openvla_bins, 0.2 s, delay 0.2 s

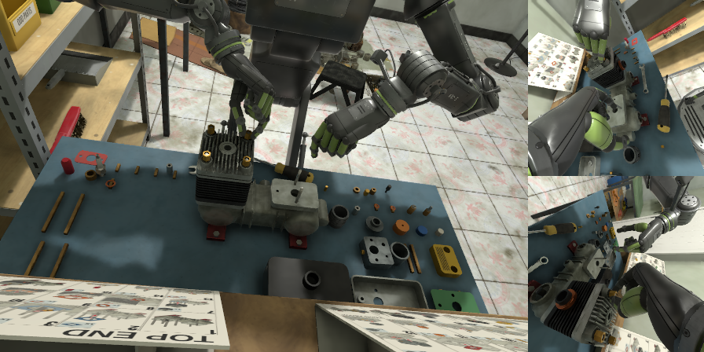R -34 -86 661, -19 97 14, 98 18 8, 0, tips 14 41 122, 16 61 124, 7 45 62, -10 43 55, -22 42 51. L 143 -53 728, -18 64 75, 94 -12 32, 39, tips 15 -10 124, 15 -84 125, 7 -43 74, -10 -40 66, -21 -39 60. Base. Camera 662, 18 -65 -74

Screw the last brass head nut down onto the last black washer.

128 128 128 128 128 128 0 123 110 147 121 149 152 128 128 128 128 128 128 128 128 128 128 128 128 128 128 128 104 128 128 128 128 128 128 128 128 128 128 128 128 128 128 128 128 128 128
